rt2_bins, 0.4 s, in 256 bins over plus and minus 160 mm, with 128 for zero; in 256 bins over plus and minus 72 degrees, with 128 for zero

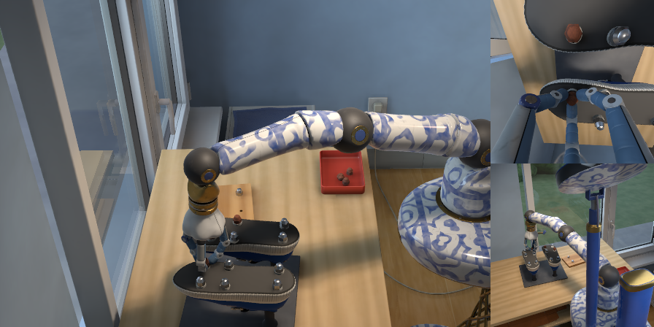R 676 243 175, 7 3 -100, -83 55 -4, 15, tips 0 -16 146, 13 8 145, -14 7 146. Base. Camera 473 1354 1278, 7 -80 -60, -100 -5 -6

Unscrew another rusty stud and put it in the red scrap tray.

0 127 128 131 128 128 131 211 128 123 129 132 130 128 123 130 128 128 128 128
